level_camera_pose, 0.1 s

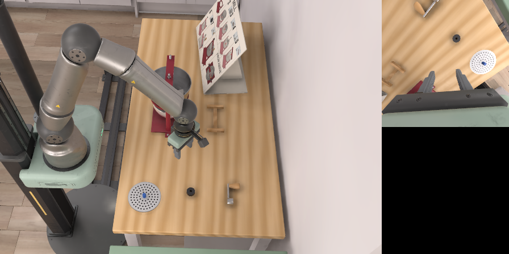R 5 1196 730, -1 100 0, -65 0 -76, 51. Base. Camera 1350, 2 82 57, 100 -3 0
R501799433499600500435500424051 B500500500

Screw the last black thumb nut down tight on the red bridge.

R504807423499600500466500406051
